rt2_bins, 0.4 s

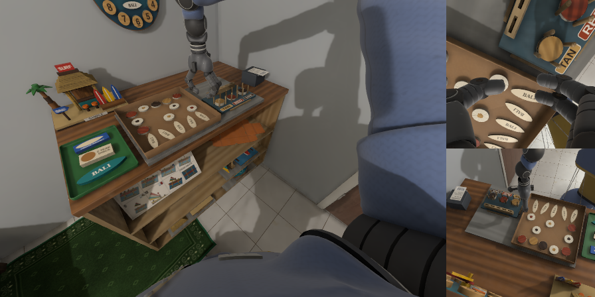R 806 -84 99, 1 0 -100, -63 -78 -1, 48, tips 0 -36 158, 15 34 160, -15 35 160. Base. Camera 133 -22 455, 65 -15 -74, -23 -97 0

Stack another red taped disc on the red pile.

0 101 195 125 128 129 124 174 128 128 128 128 128 128 128 128 128 128 128 128
